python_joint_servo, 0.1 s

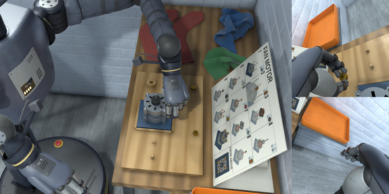R joints 99 76 -65 136 -96 93 -121, 404 -271 277, 0 0 -100, 100 0 0, 96, tips 15 -12 123, 21 106 124, 4 106 125, -13 107 122, -28 104 102. L joints 86 52 -85 107 89 -55 -1, 533 135 136, 1 0 -100, -56 83 -1, 10, tips 15 -34 124, 24 -60 125, 7 -59 125, -10 -42 56, -22 -42 51. Torso joints 630. Camera 721 -523 1049, -24 58 -78, 92 38 0
right.servo_j([1.723, 1.322, -1.134, 2.375, -1.682, 1.625, -2.118])
right.gripper.move(0.096)
right.move_thumb(0.015, -0.012, 0.123)
right.move_index(0.021, 0.106, 0.124)
right.move_middle(0.004, 0.106, 0.125)
right.move_ring(-0.013, 0.107, 0.122)
right.move_little(-0.028, 0.104, 0.102)
left.servo_j([1.506, 0.905, -1.486, 1.864, 1.549, -0.960, -0.021])
left.gripper.move(0.010)
left.move_thumb(0.015, -0.034, 0.124)
left.move_index(0.024, -0.060, 0.125)
left.move_middle(0.007, -0.059, 0.125)
left.move_ring(-0.010, -0.042, 0.056)
left.move_little(-0.022, -0.042, 0.051)
torso.move(0.630)

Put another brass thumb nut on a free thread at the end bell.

left.servo_j([1.517, 1.005, -1.483, 2.070, 1.446, -0.979, 0.194])
left.gripper.move(0.000)
left.move_thumb(0.016, -0.043, 0.121)
left.move_index(0.023, -0.055, 0.124)
left.move_middle(0.006, -0.054, 0.123)
left.move_ring(-0.011, -0.043, 0.056)
left.move_little(-0.021, -0.041, 0.052)
